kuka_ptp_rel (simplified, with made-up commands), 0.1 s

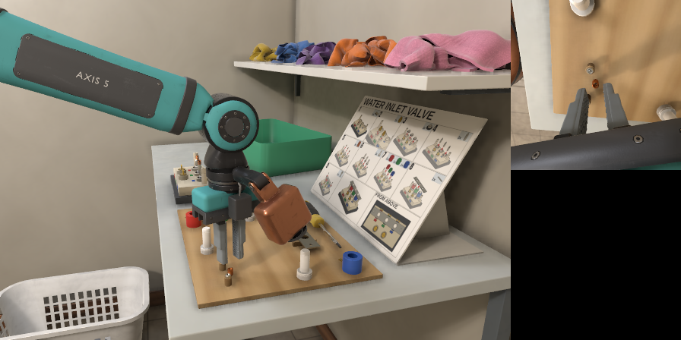R joints 15 1 110 0 69 74, 626 -153 52, 0 0 -100, 100 2 0, 21. Camera 323 -680 376, 54 80 -28, 83 -56 -1

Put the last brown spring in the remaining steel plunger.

PTP_REL {A1 -0.03, A2 0.08, A3 0.36, A4 0.00, A5 -0.44, A6 0.04}
